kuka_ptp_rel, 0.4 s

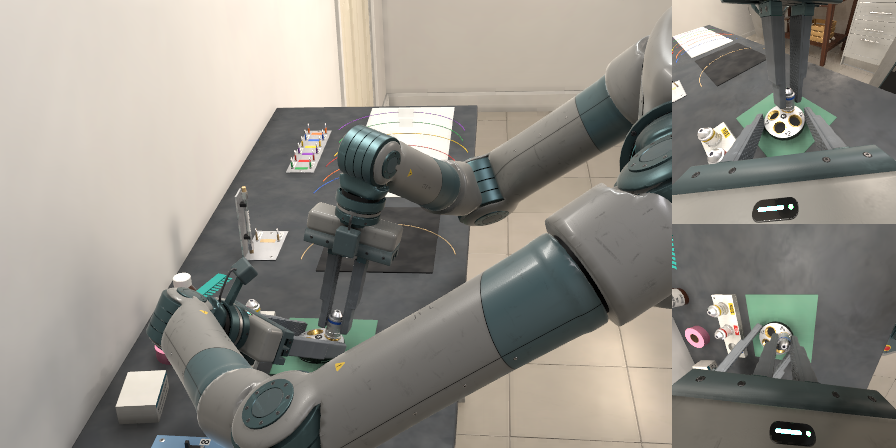R joints 46 16 -53 117 -134 111 159, 539 -14 898, 20 16 -97, -98 -2 -21, 22. L joints 58 29 -73 78 -59 71 -84, 563 6 874, -39 -75 -53, -89 46 0, 75. Torso joints 740. Base. Camera 85 1085 1650, 33 -83 -45, -94 -34 -7

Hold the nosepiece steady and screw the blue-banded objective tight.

R: PTP_REL {A1 0.02, A2 0.00, A3 -0.26, A4 0.24, A5 -0.46, A6 0.09, A7 0.20}
R: GRIP(37.2)
L: GRIP(67.5)
